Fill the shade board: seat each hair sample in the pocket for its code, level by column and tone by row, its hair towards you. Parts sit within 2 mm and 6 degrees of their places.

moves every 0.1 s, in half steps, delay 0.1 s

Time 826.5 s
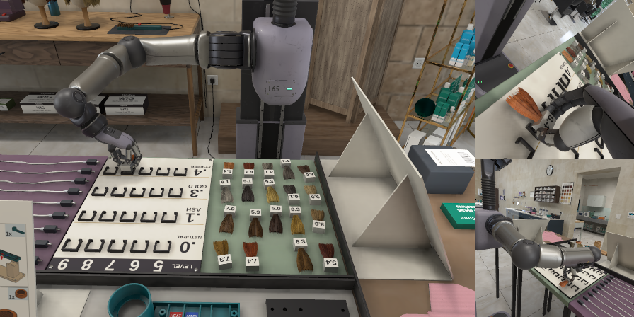C535 R431635433499600500600501499023t513521604i520556605m505557605r491535550e427583500

R502510500t500501500i500499500m500499500r500500499
R502508500t500499500i500501500m500501500r500500501
Rt500497500i500502499m500502499r500500501
Rt500496500i500503500m500503500
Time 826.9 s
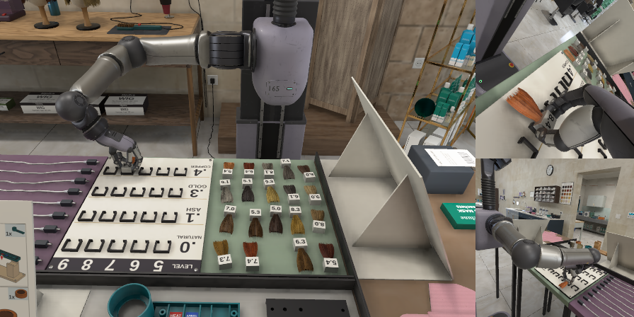C535 R431637432499600500600501499025t513521604i520558605m505558605r491535550e427582500

Rt500496500i500503500m500503500
hold
Ri500502500m500502500r500500502
Rr500499503
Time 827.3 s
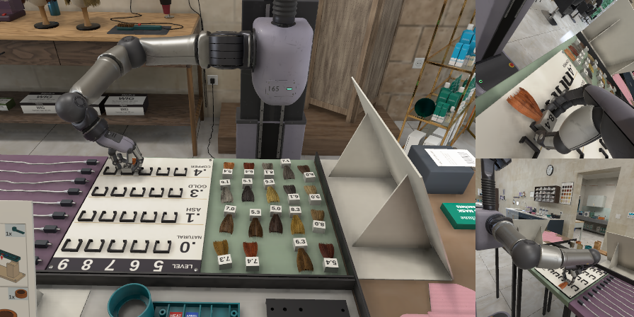C535 R431637432499600500600501498032t513517604i520561605m505561605r491535551e427582500

Rm500501500r500499504
hold
hold
R502500498r500500501
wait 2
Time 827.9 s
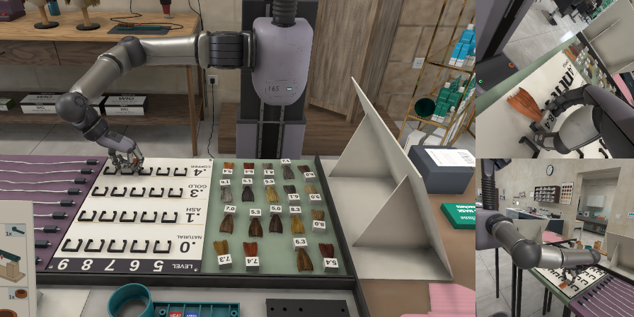C535 R431637432499600500600501498033t513516604i520562605m505562605r491534555e427582500

hold
hold
R502490500
R504478499
R514462498
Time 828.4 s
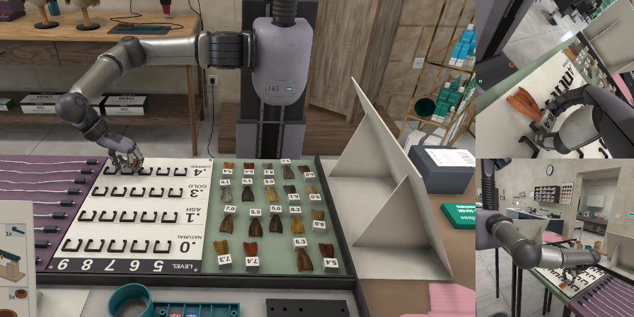C535 R431636432499600500600501498033t513516604i520562605m505562605r491534555e427582500

R530448496500498500500
R561446489500496500500
R591450483500494500500
R626464476500492500500
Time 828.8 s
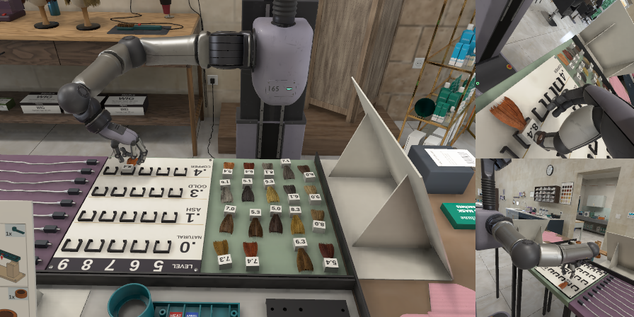C535 R438629431499600500600501500033t513516604i520562605m505562605r491534555e427582500

R653478470500492500500
R671488468500490498500
R681496467500490498500
R683502466500490498500
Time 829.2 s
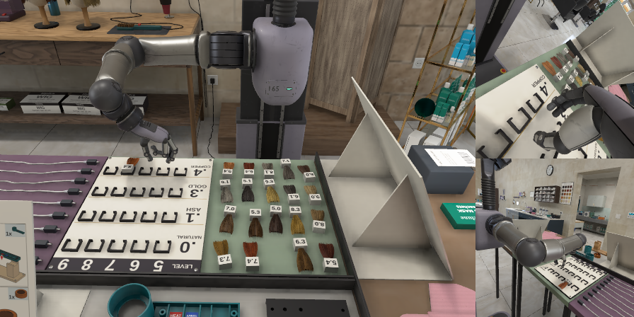C535 R461626426498600500600502505033t513516604i520562605m505562605r491534555e426581494

R681510467500490498500
R666524471500492498500
R644534476500492498500
R611538483
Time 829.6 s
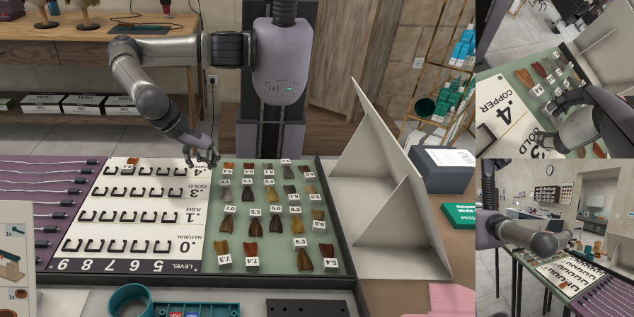C535 R487629421499600500600501510033t513516604i520562605m505562605r491534555e427576479

R577534487500496498500
R546524494
hold
R510504499
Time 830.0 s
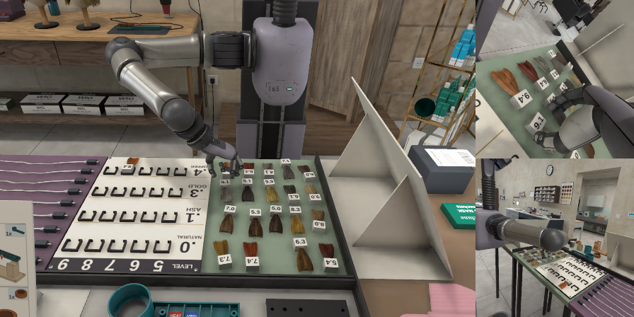C535 R496633420499600500599501511033t513516604i520562605m505562605r491534555e429575471

hold
hold
hold
R502516500
R502530502
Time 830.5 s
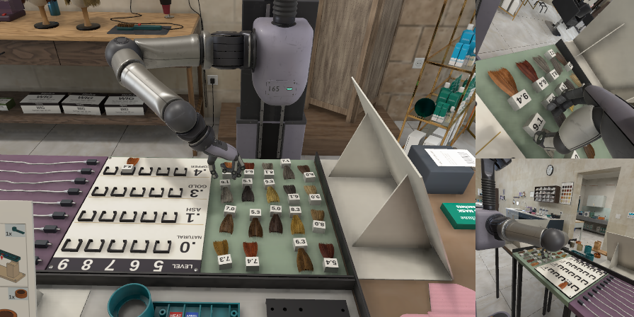C535 R497633420500600500599500511033t513516604i520562605m505562605r491534555e430575471

R502536502500498500500
R502532502t500504500i500496500m500496500
R502522500t500505500m500495500
R502514500i500496500m500495500
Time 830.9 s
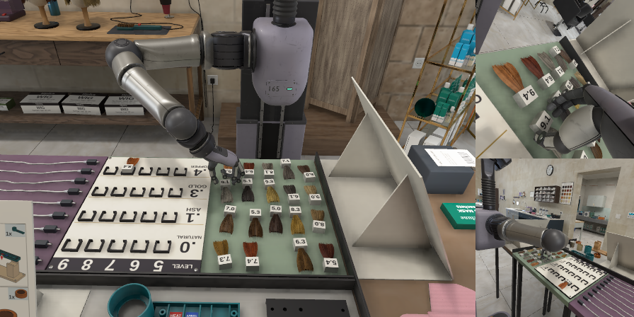C535 R497639420500600500599500512028t513519604i520559605m505559605r491534555e430576470

Rt500504500i500496500m500495500
Rt500504500i500496500m500495500
Rt500499500i500498500m500500499
Rt500504499m500498499
Rt500506499r500500498
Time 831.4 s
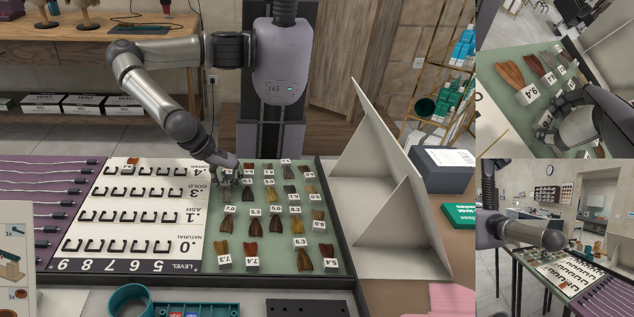C535 R497639420500600500599500512023t513520604i520557605m506556605r491534555e430576470

Rt500507499m500497500
R502498500i499498499m500497499r500500497
R502488500i499497499
R502476500r500500498
R502454500500502500500r500501498
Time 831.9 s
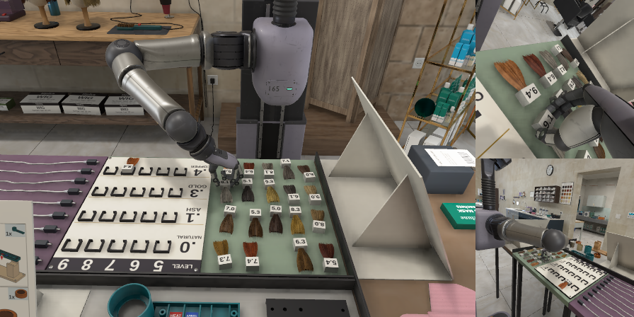C535 R497639420500600500599500512023t513521605i520557605m506556605r491534552e430576470

R501438496500506500500
R499430482500520500500
R495432464500534500500
R486448441500556500500
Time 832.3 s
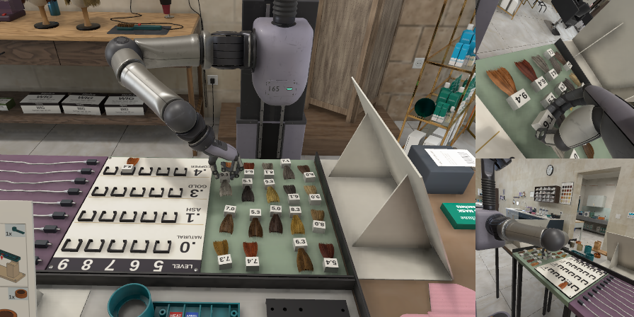C535 R497630418500600500600500507023t513521605i520557605m506556605r491535551e429574472

R476466418500576500500
R464482402500592500500
R451492394500602500500
R437496394498606500500e498502502
